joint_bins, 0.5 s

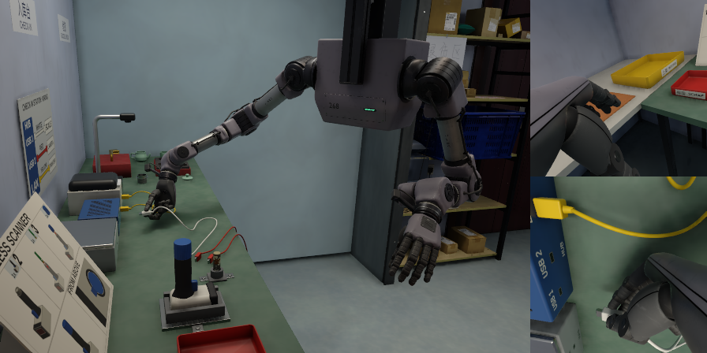R joints -14 55 88 87 -41 137, 463 -523 66, 88 43 -18, -19 -2 -98, 5, tips 15 36 124, 21 56 126, 5 56 125, -12 43 56, -28 40 50. L joints -31 11 133 -9 -45 46, 378 307 139, 42 -20 -88, -84 -46 -30, 96, tips 15 12 123, 26 -105 124, 5 -106 125, -16 -106 122, -40 -102 103. Torso joints 509. Base. Camera 1193 627 569, -73 -63 -27, -66 75 3

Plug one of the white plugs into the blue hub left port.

147 117 105 133 114 111 0 128 128 128 128 127 128 128 128 128 128 128 128 128 128 128 128 127 128 128 128 127 255 128 128 128 128 128 128 128 128 128 128 128 128 128 128 128 128 128 128 128
